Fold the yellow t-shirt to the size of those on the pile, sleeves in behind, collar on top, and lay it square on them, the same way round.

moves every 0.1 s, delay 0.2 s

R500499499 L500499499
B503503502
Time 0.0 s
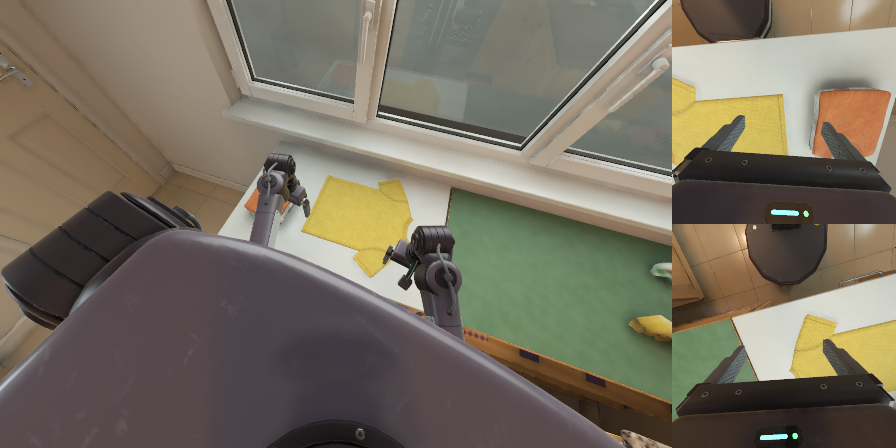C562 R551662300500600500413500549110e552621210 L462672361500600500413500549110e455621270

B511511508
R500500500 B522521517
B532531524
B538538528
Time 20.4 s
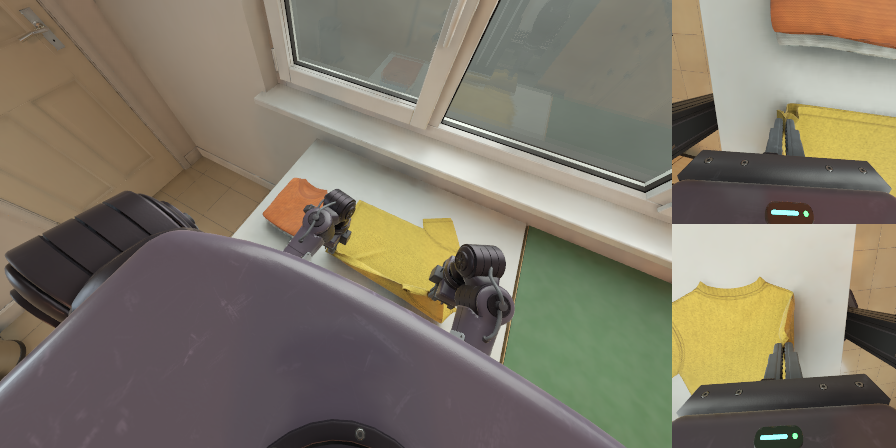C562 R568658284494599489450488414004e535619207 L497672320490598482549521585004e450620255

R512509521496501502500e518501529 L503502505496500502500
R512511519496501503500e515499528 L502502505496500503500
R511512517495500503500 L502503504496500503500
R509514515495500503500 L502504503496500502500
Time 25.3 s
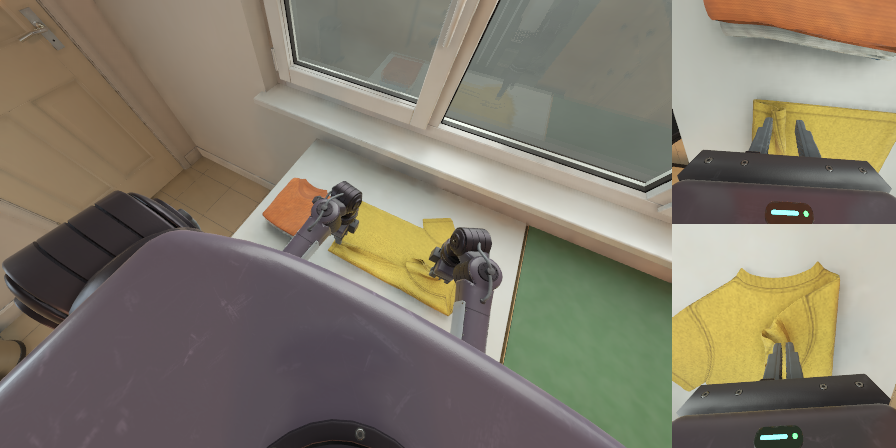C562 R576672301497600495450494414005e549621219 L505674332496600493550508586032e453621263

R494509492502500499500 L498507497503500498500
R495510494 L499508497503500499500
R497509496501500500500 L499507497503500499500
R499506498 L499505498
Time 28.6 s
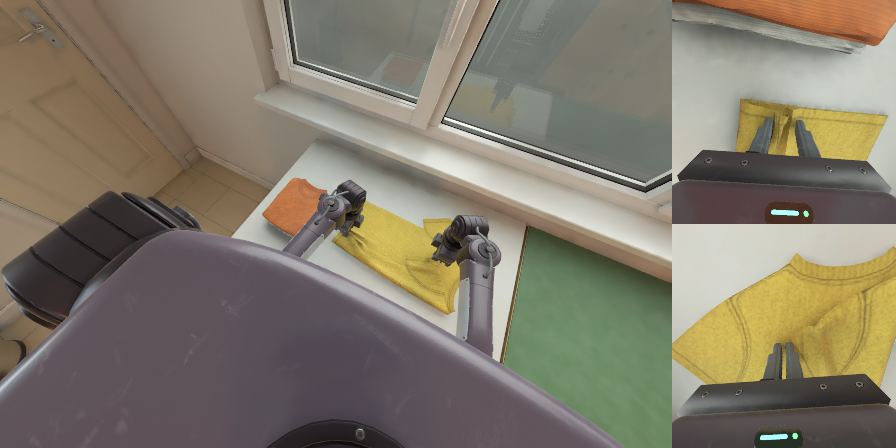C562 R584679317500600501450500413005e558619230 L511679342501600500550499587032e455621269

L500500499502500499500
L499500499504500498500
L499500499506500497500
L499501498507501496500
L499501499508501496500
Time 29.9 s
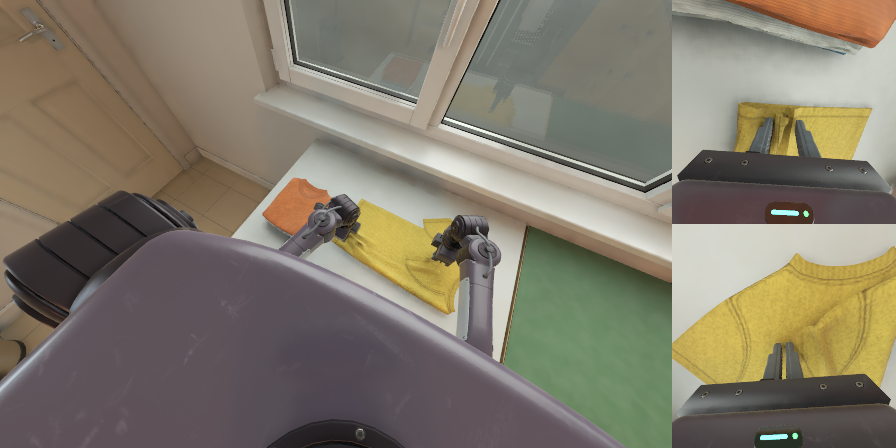C562 R584680317500600501450500413005e558619230 L510680341510598518549479585032e443621265

L496501493
L496501493
L496500493
L496500493
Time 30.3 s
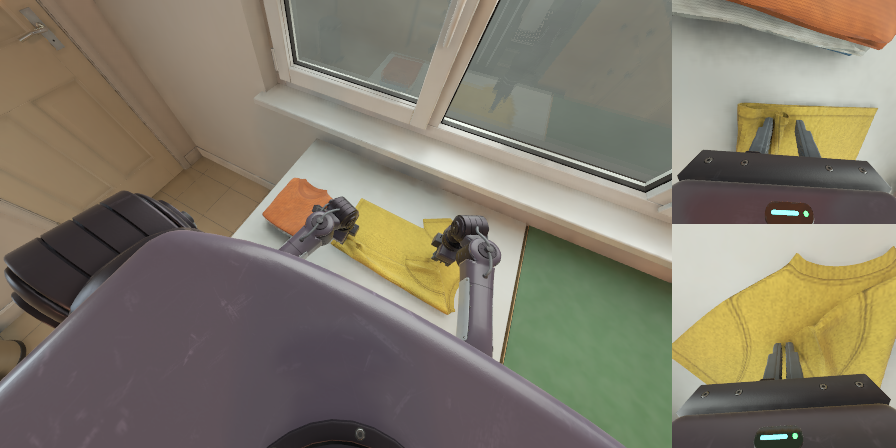C562 R584679317500600501450500413005e558619230 L509680339510598518549479585032e442620263

L496501493
L496500493
L496500493
L497501493
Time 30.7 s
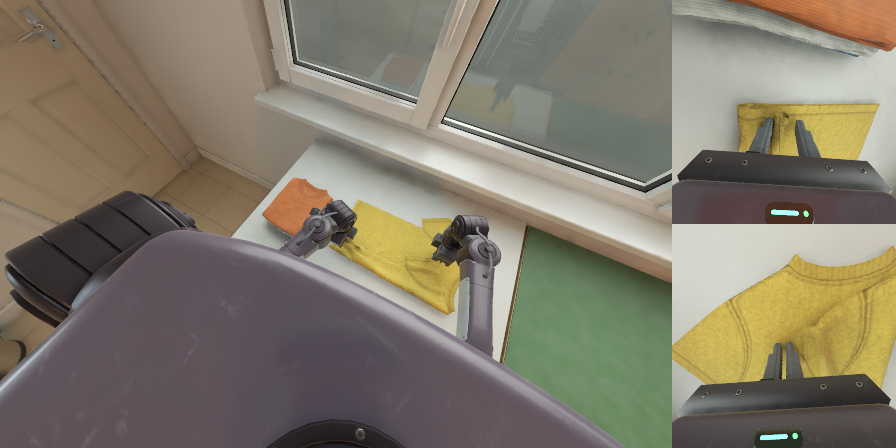C562 R584680317500600501450500413005e558619230 L508680336510598518549479585032e439620261

L497500494
L496500494
L497501494
L498500495
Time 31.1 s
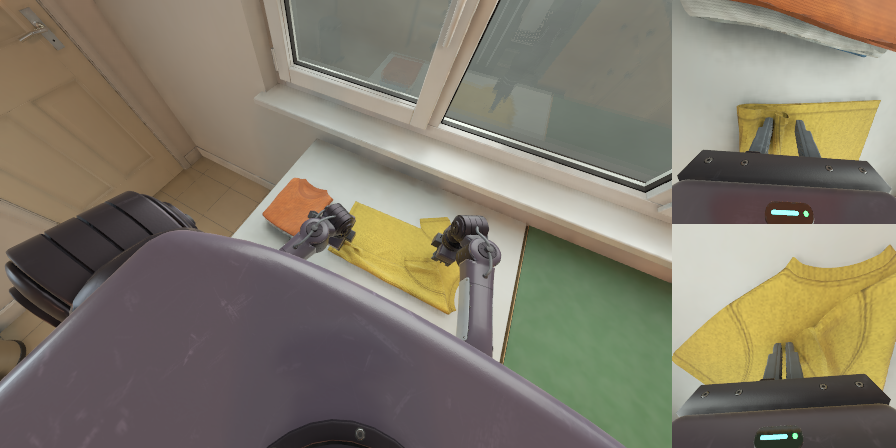C562 R584679317500600501450500413005e558619231 L506680334510598518549479585032e437619259

L498500497
hold
hold
hold
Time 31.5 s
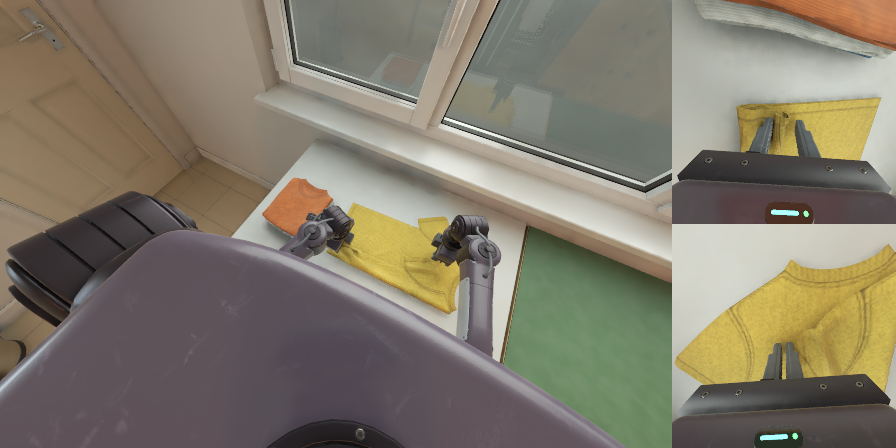C562 R584679317500600501450500413005e558619231 L505680332510598518549480585032e436619258

R500495499500500500527 L499497498499500500500
R500490500 L499493498498500500500
R501486501 L500488500497500501500
R502484503500499500500 L499485501496499502500
R503485505 L500485501496499502500
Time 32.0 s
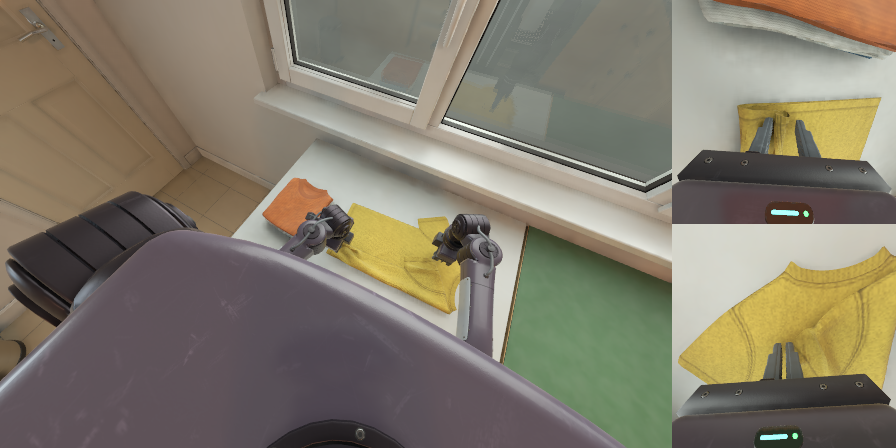C562 R584678317500600500450500413005e558619231 L505679331510598516549481585032e437619257

R503486507 L500486501495500503500
R504487510 L500486503493500504500
R505489512 L501487504493500504500
R505491511 L502489504494500503500
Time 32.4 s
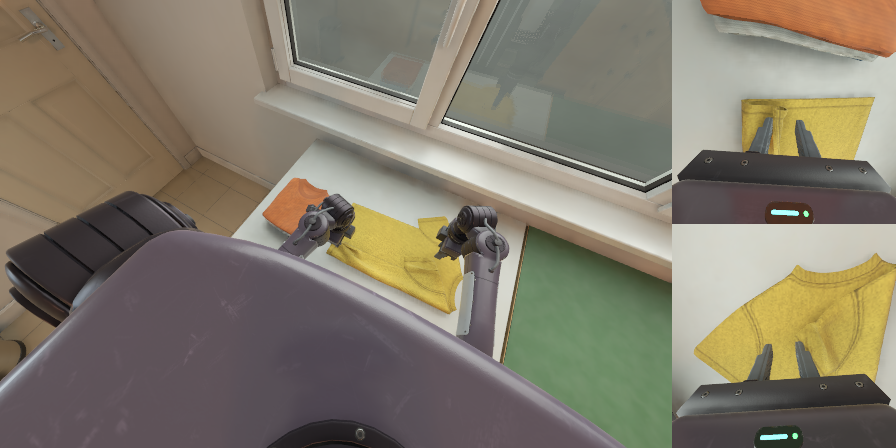C562 R585671319500600500451500413032e558618234 L505672332506599510549489586032e444620257

R504494508 L501492503496500502500
R502497504 L500495501
L499498500500500501500
hold
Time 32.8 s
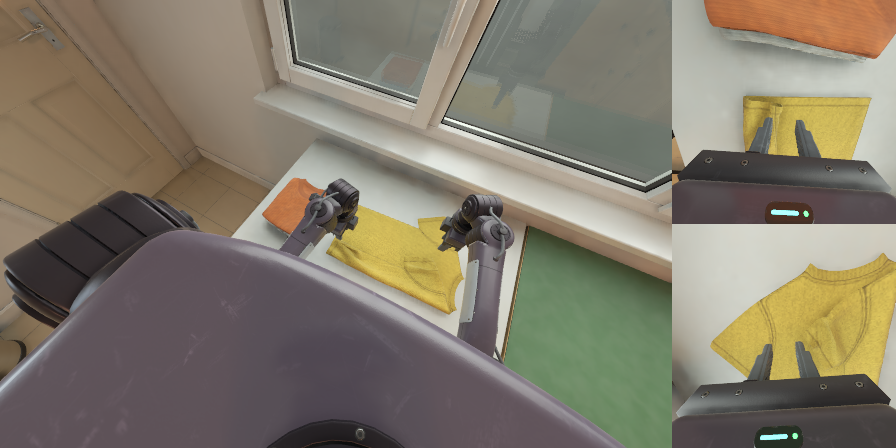C562 R587668324500600500451500413032e559616238 L505668334501600501550499587032e451621260

R500499499
R500499500500500499495 L500500500500500500495
R502498503 L502499504
R504498507500500500500 L504498509
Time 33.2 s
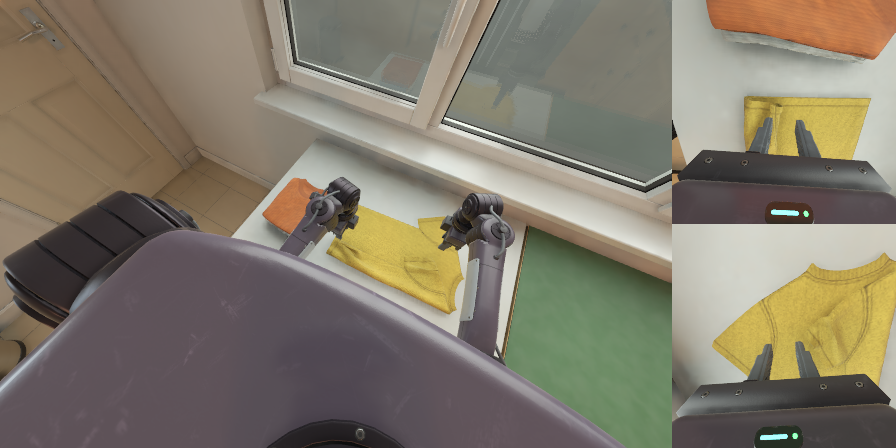C562 R588667325500600500451500413032e560616239 L505667334501600500550499587032e452621261

R506498512 L506497515500499500500
R508497517500499500500 L508497520500498500500
R509496518500498500500 L509497522
R509496518500498500500 L509496522500499500500
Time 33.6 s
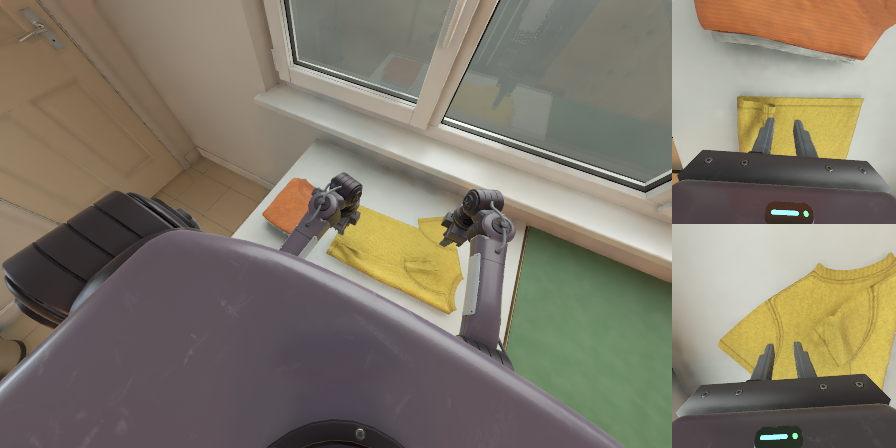C562 R589667328500600500451500413027e562614243 L507667339500600500549500587027e454621265

R509496519 L509495523500498500500
R509495519500499500500 L509496523
R509495519500498500500 L509496523500499500500
R509496519 L509496523500499500500
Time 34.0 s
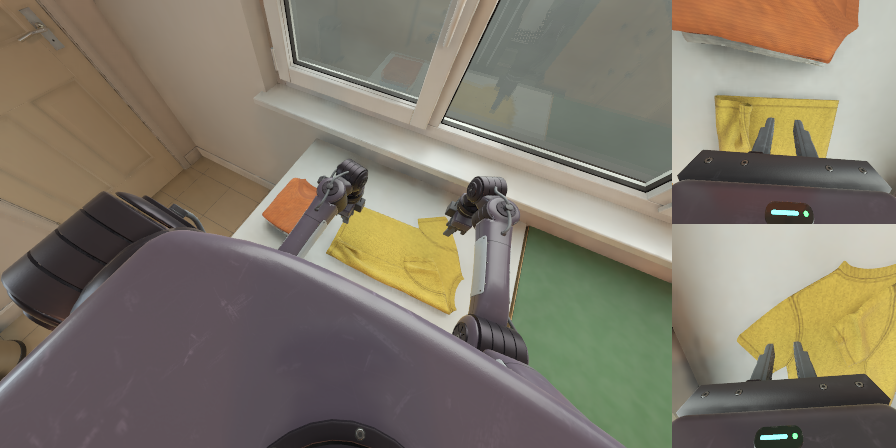C562 R593666337500600500453500412027e566609251 L511666349500600500547500588027e460621274

R508496518500498499500 L509496522500498500500
R508496517 L508496520
R506496513501499500500 L506497516501499500500
R504497508 L504497511
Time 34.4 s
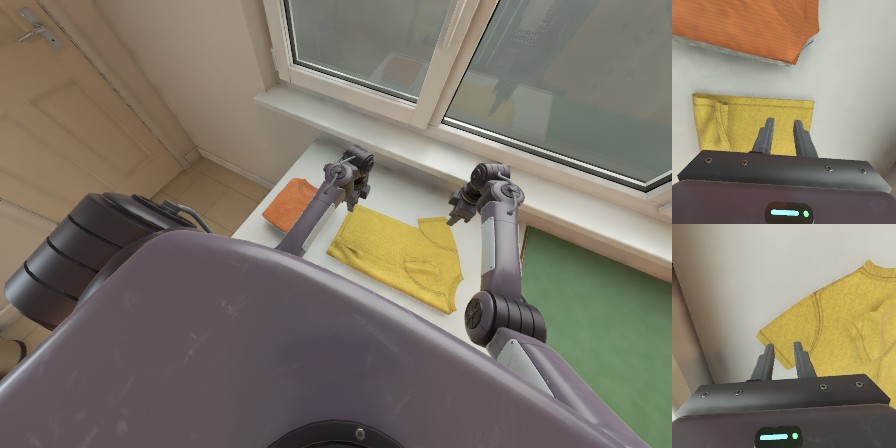C562 R597664345500600499455499411027e570601260 L515664359500600499545501589027e466618284

R501498503 L502498504
R500498500
hold
L500499499
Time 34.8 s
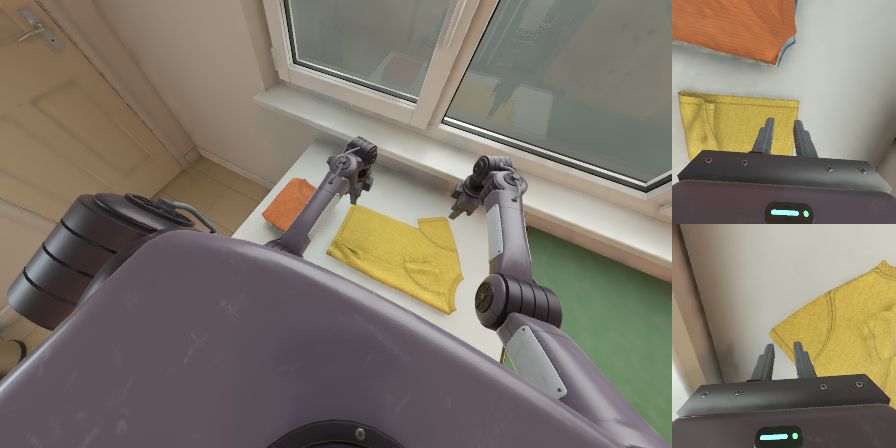C562 R599663350500600500456500410027e573595264 L517664364500600500544500590027e468617288

hold
hold
hold
R499498497
hold
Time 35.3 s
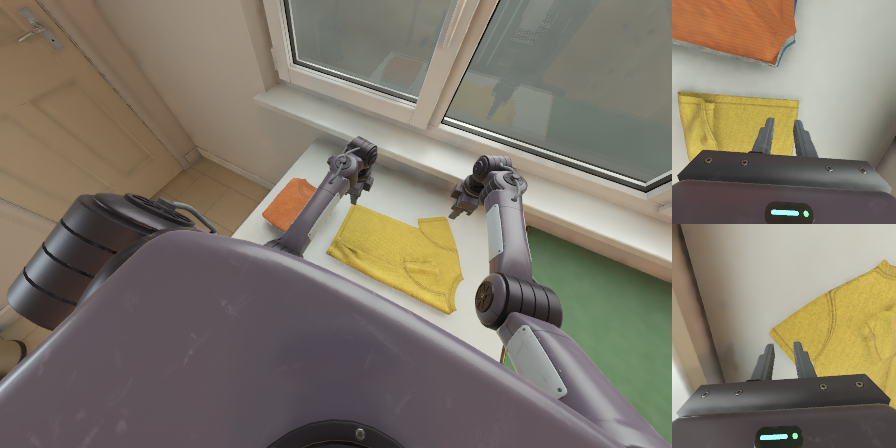C562 R600663350500600500456500410027e573595265 L517664365500600500544500590027e468617288

hold
hold
R500501499e500498504 L499502499
R500508499e500505504 L499508499e501508503
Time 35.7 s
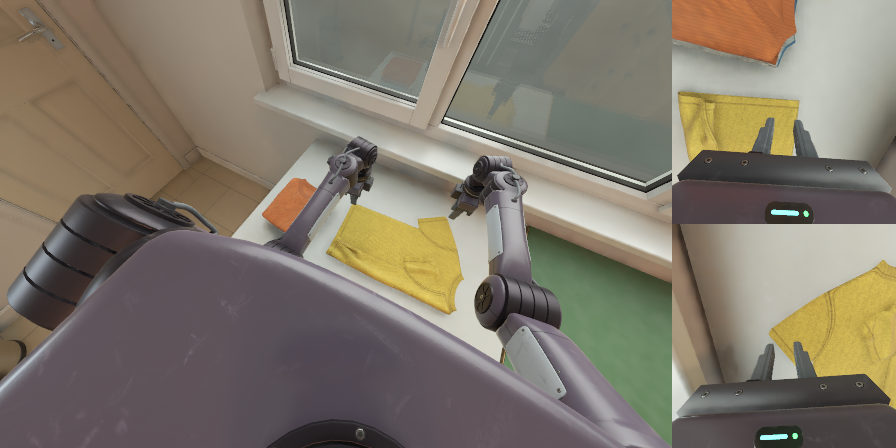C562 R599663350500600500456500410027e573595264 L517664365500600500544500590027e468617288

R499516498e501513503 L500516499e501516503
R499521498e502516503 L500522499e501519503
R500523499e502515504 L500523500e501519503
R500520499e501515504 L500520499e501519503
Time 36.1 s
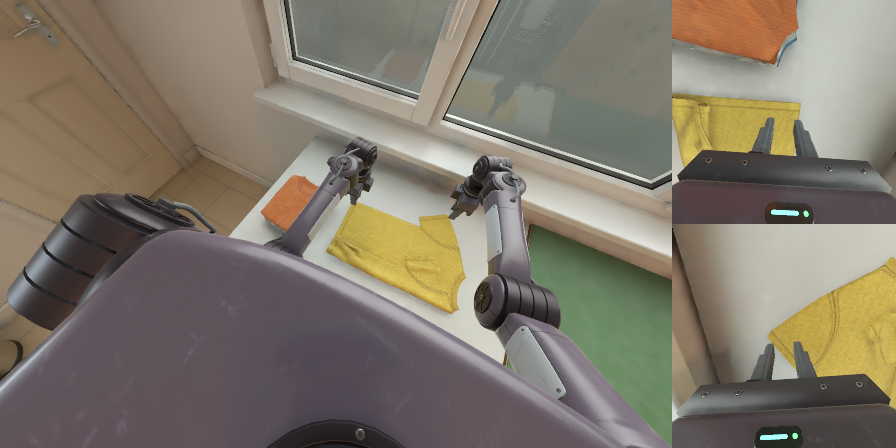C562 R600664350500600500456500410027e572594265 L517664365500600500544500590027e468616289

R499514498e500517502 L500514499e502519503
Re501510502 L499506499e502511503
R499500498
hold
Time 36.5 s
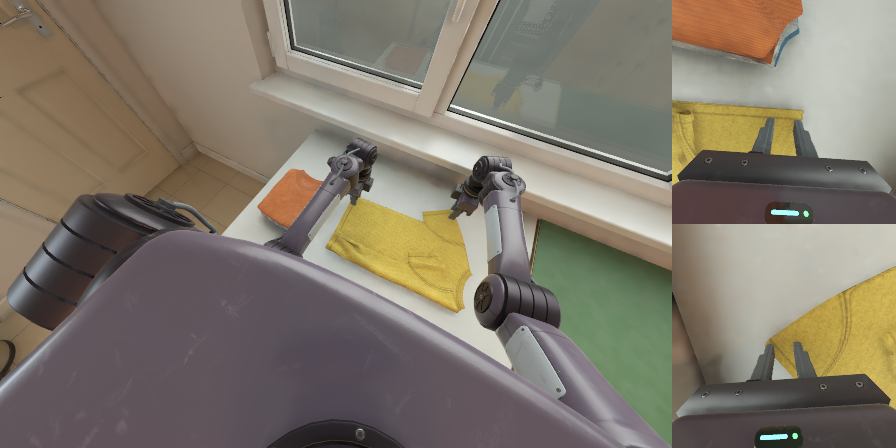C562 R600664350500600500456500410027e572594264 L517664365500600500544500590027e468616288

hold
hold
R500502499 L500502499
R500504499 L501504500
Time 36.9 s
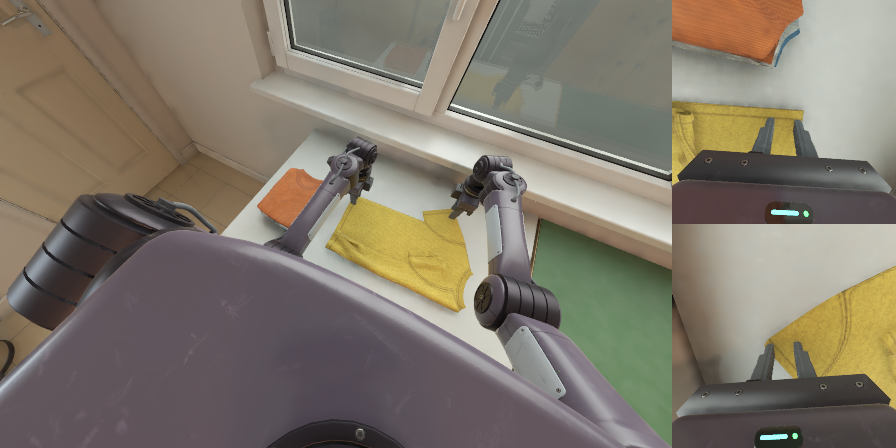C562 R600663350500600500456500410027e572595265 L517664365500600500544500590027e468617289

R500505498 L501506501500499500500
R501506498 L501506501
R501506499 L500505500
R500504499 L500504500
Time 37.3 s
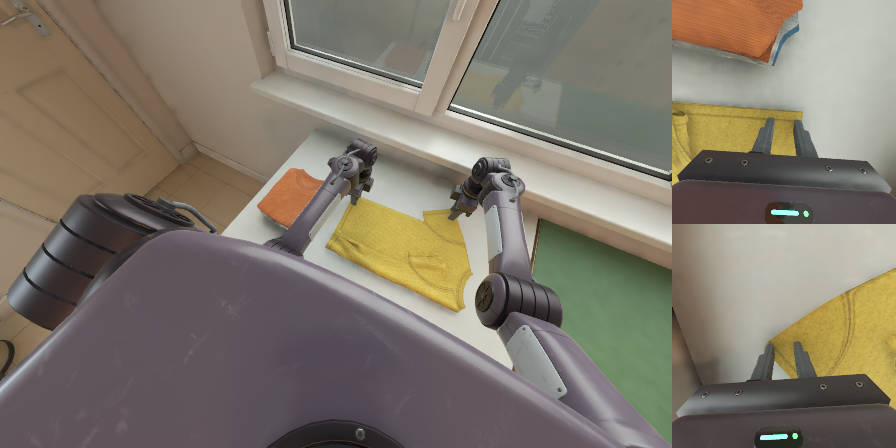C562 R600666350500600500456500410027e573595265 L518666365500600500543500590027e468616289

L500502500
R499500498
hold
L500500499
hold
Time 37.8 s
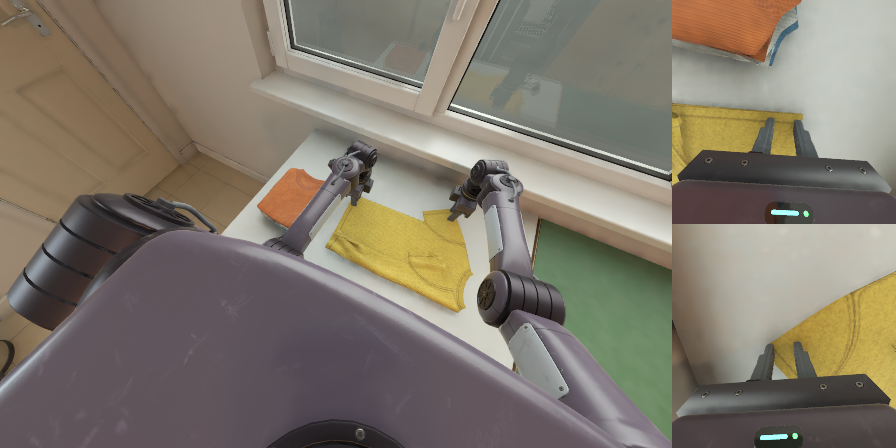C562 R600668350500600500456500410027e573594266 L518668366500600500543500590027e468616289

R500500498 L500501499
R500501498 L499502499
R499502498 L499503499
R499503498
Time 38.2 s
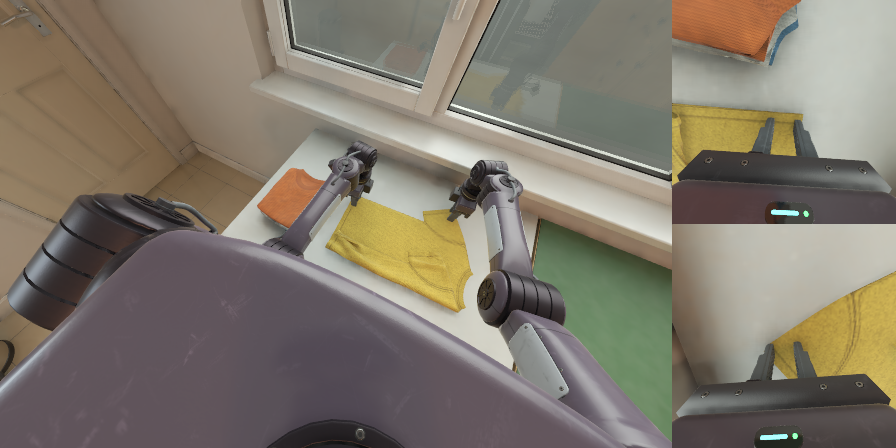C562 R600668350500600500456500410027e573594266 L518668366500600500543500590027e468616290

hold
hold
hold
hold
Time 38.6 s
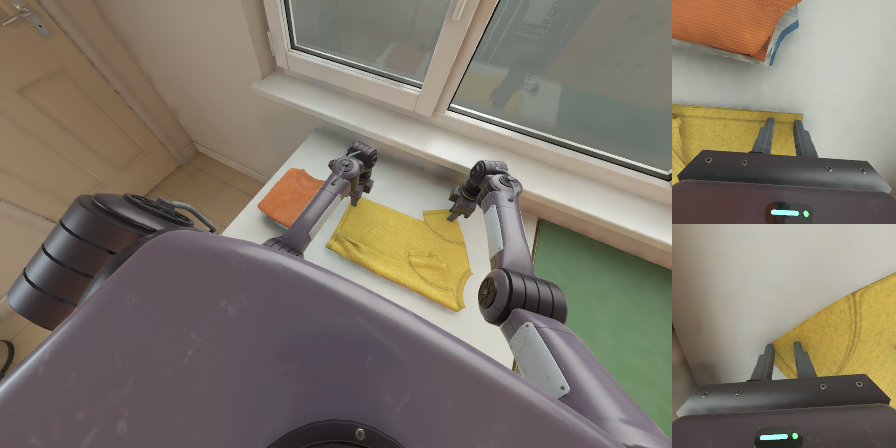C562 R600668351500600500456500410027e574593267 L518668366500600500543500590027e468616290

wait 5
R499503498500499500497 L500502499500500500497
hold
R499502498
hold
L499503499500500500497
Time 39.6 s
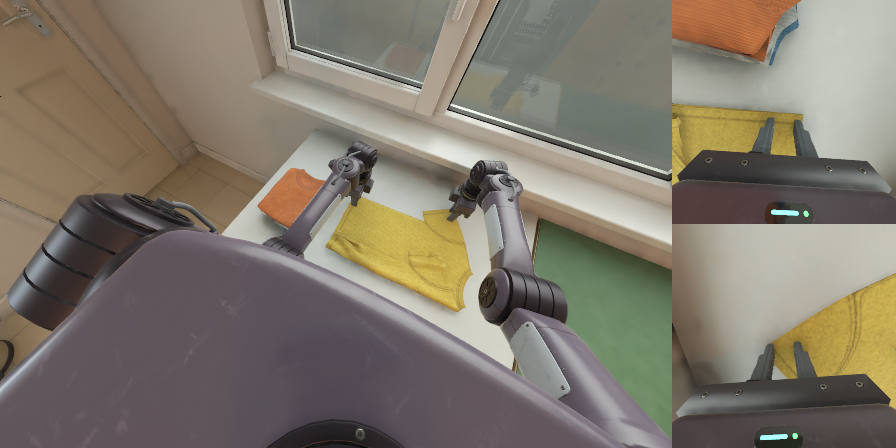C562 R600668351500600500457500410027e574593267 L518668366500600500543500590027e469616290

R499502498500500500497 L499502499
L499502499500500500497
R499503497500500500497
L500502499500500500497
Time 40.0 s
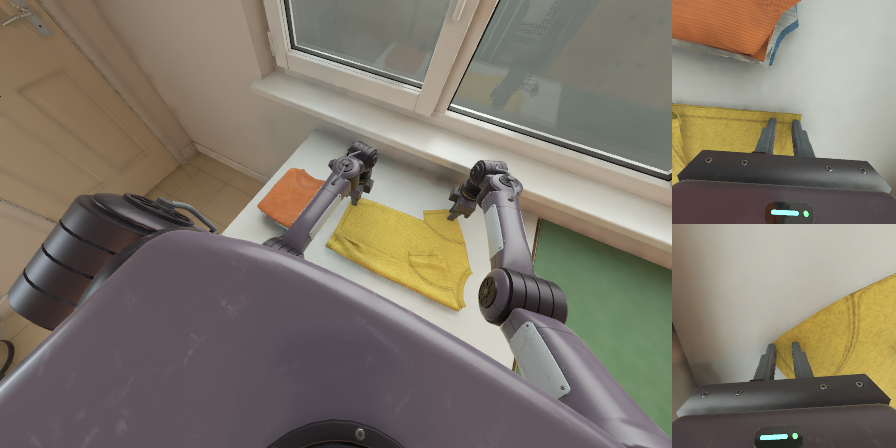C562 R600668351500600500457500410022e574593267 L518668366500600500543500590022e468616290

R499503497499500500497
L499503499500500500497
R499502498500500500497
L499502499500500500497
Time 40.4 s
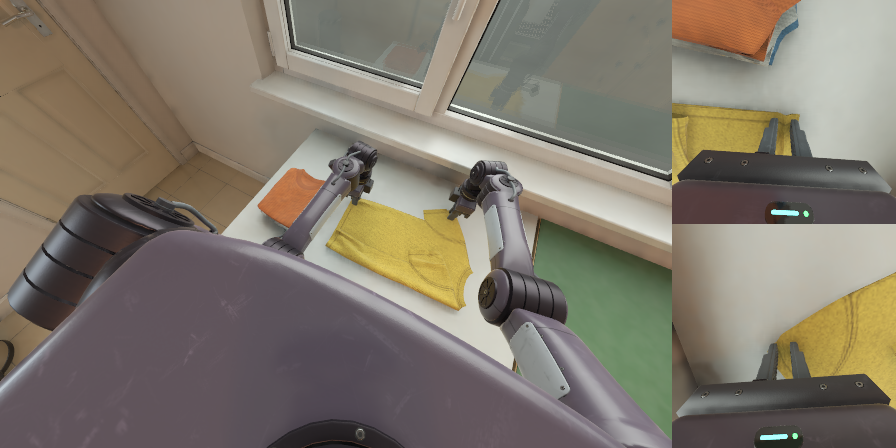C562 R600668351500600500457500410017e574593267 L518668366500600500543500590017e469616290

R499503498500500500497
L500502499500500500497
R499502497500500500497
L500502499500500500497
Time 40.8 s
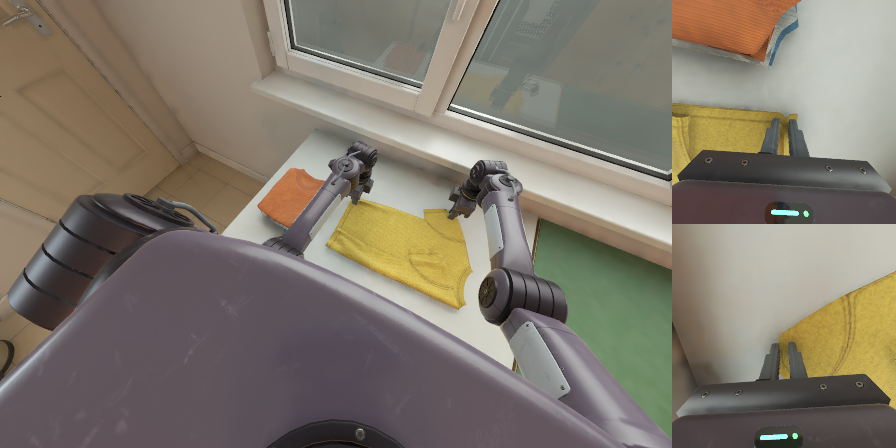C562 R600668351501600500457500410012e574593267 L518668366500600500543500590013e468616290

R499503497499500500497
L499502499500500500497
R499503497500500500497
hold
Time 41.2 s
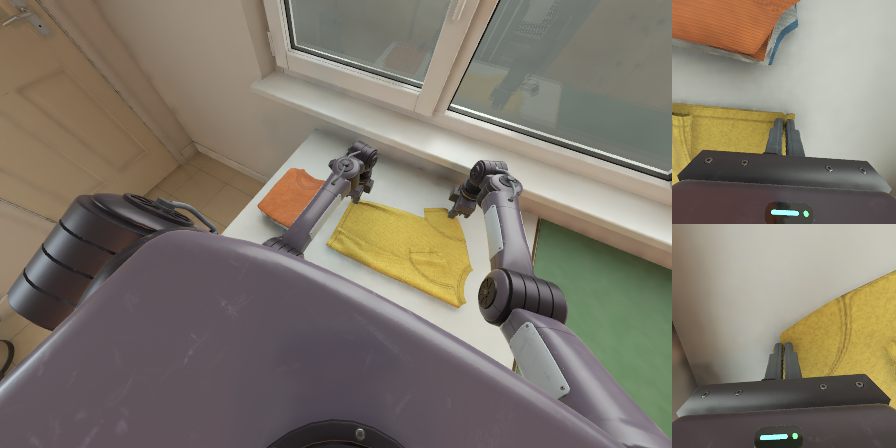C562 R600668351501600500457500410003e574593267 L518668366500600500543500590005e468616290

R499502497
L499503499
L499503499500500500507
R499503497
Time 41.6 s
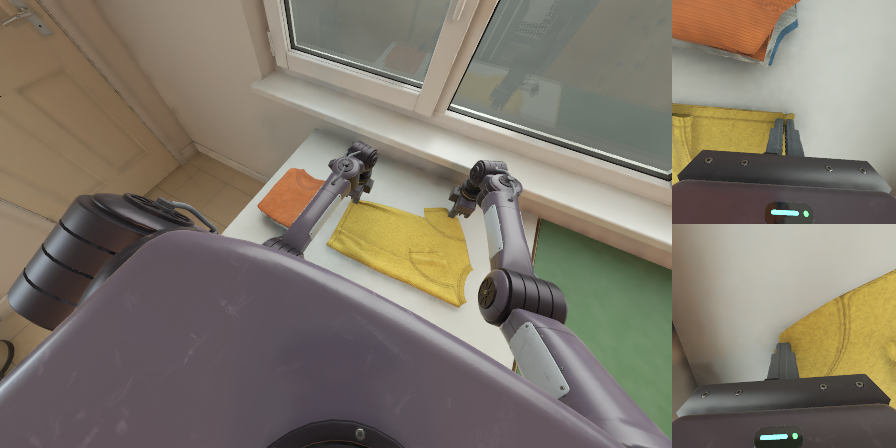C562 R600668351501600500457500410000e574593267 L518668366500600500543500590004e468616290

hold
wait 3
R499499497499500501536
R499496497
R499493497
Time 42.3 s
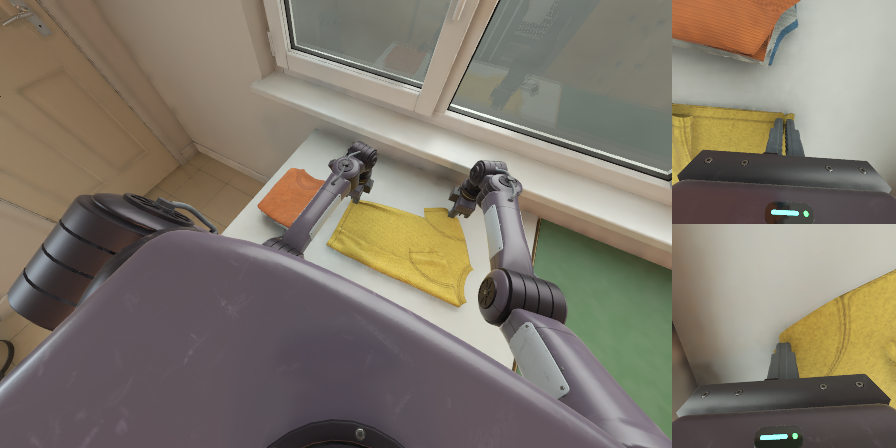C562 R600668351501600500457501410000e574593267 L518668366500600500543500590004e468616290

R499491497
R497492495
R495493494
R495496492
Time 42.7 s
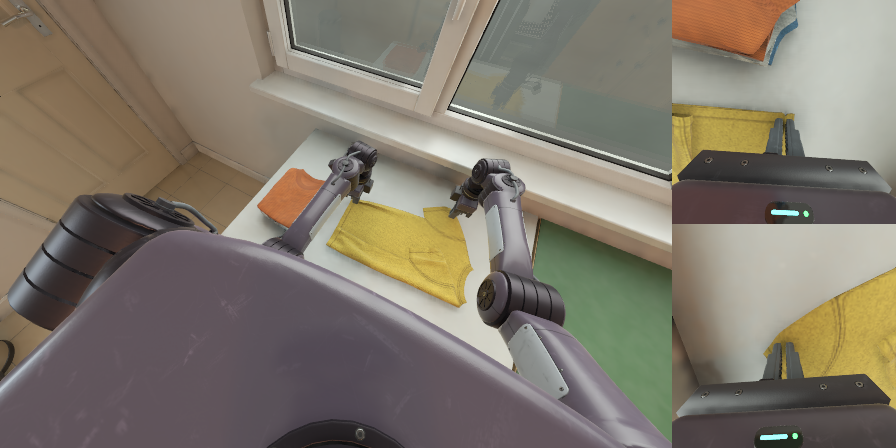C562 R600666350500600499457499410006e573594265 L518668366500600500543500590004e468616290

R495497492
hold
hold
hold
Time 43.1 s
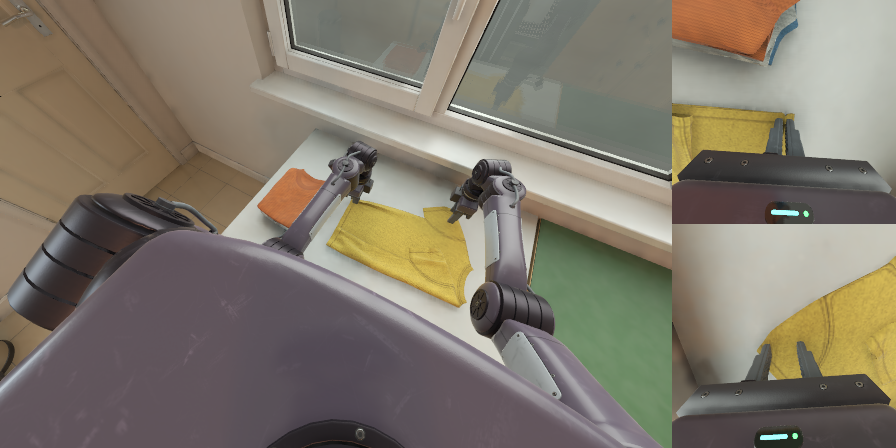C562 R598664347500600499457499410036e571599262 L518668366500600500543500590004e468616290

hold
R499501499
R499503500
R498505501501501500500
R498506501
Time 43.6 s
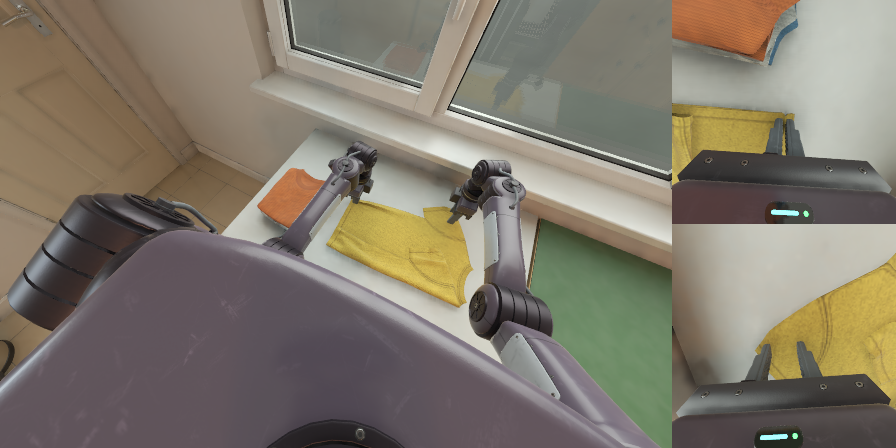C562 R598664347500600499457499410036e571599262 L518668366500600500543500590004e468616290

R498506500
R499504500
R499502500
hold
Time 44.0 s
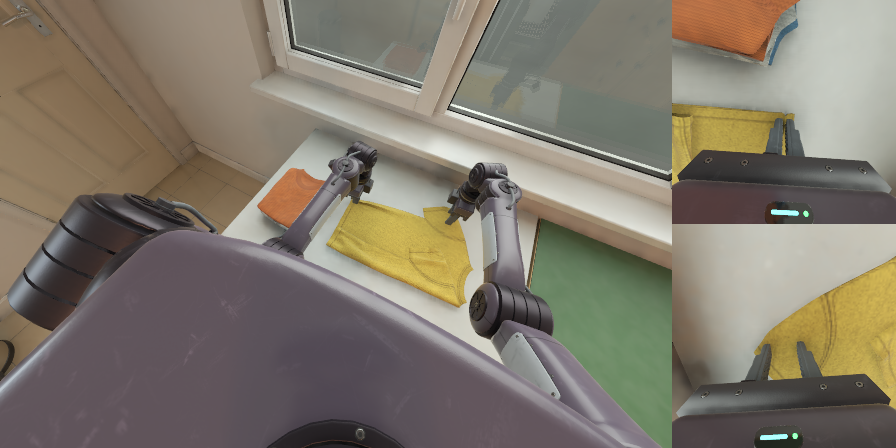C562 R598667348500600500456500410036e571599262 L518668366500600500543500590004e468616290

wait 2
R499500499
R499501499
R500501499
R500501499
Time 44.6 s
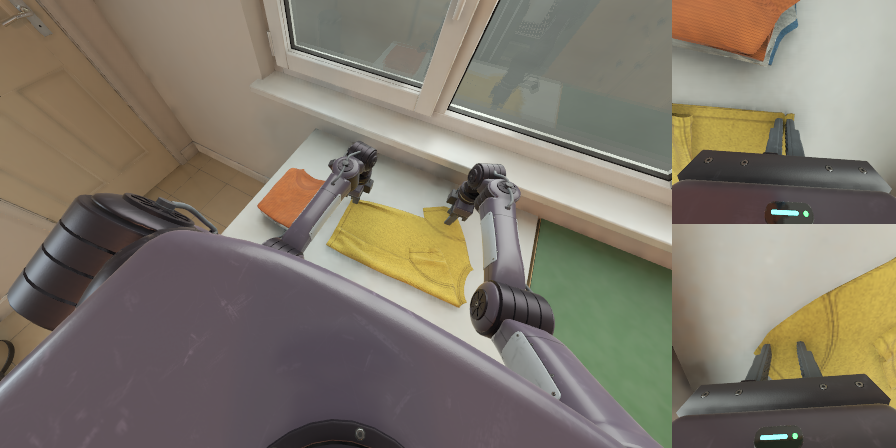C562 R597668348500600500456500410036e571598263 L518668366500600500543500590004e468616290

hold
R499502499
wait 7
R500502499500500500497
hold
hold
R499502498
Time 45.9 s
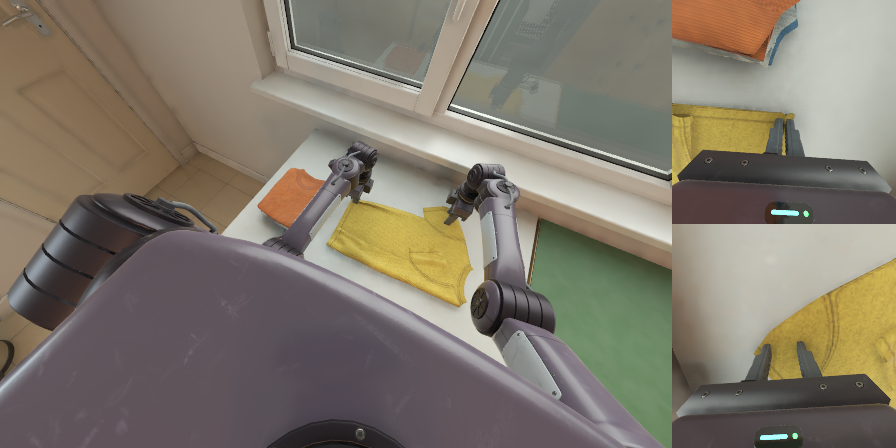C562 R598668348500600500456500410036e572598263 L518668366500600500543500590004e468616290

hold
R499503498500500500497
hold
R500502498500500500497
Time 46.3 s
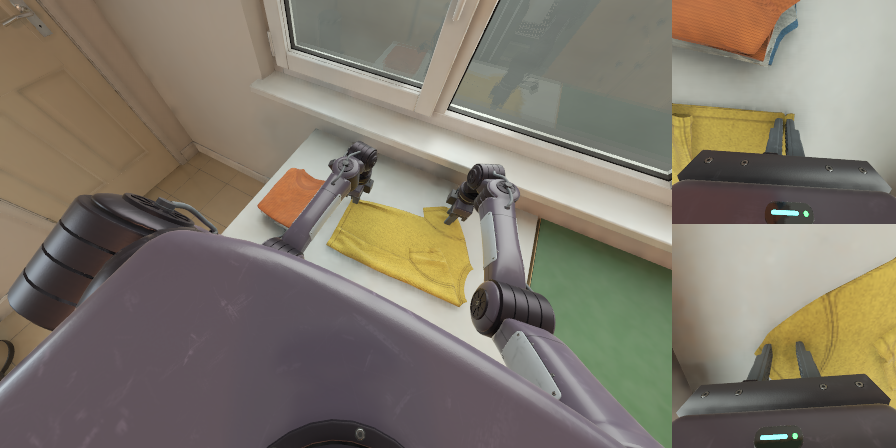C562 R597668348500600500456500410031e572598263 L518668366500600500543500590004e468616290

hold
R500503498500500501497
hold
R499503498500500500497
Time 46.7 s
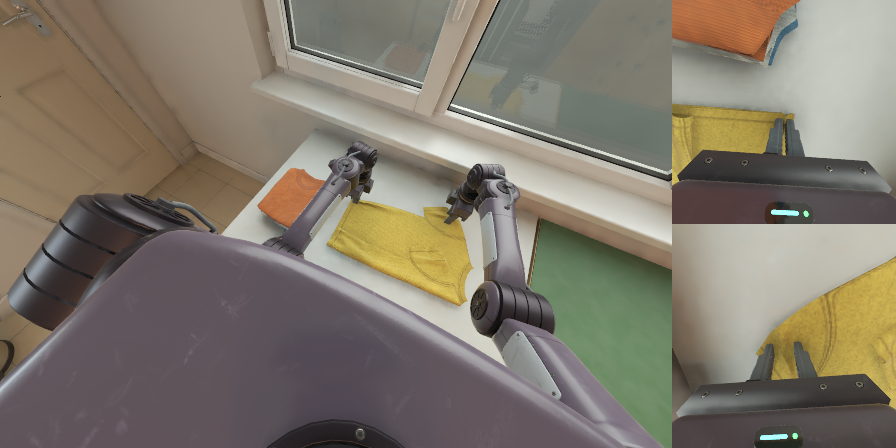C562 R598668348500600500456500410026e572598263 L518668366500600500543500590004e469616290

R499502498
R499502498500500500497
hold
R500503498500500500497
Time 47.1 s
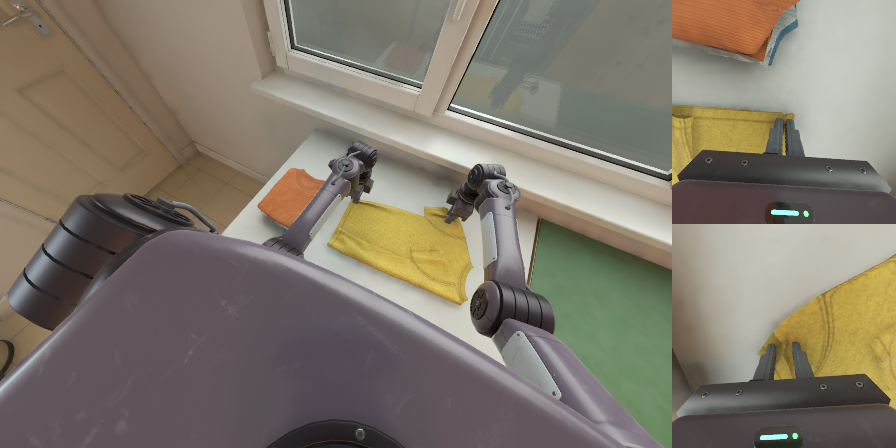C562 R598668348499600501456500410023e572598263 L518668366500600500543500590004e468616290

hold
R499502498499500500497
hold
R500502499500500500497
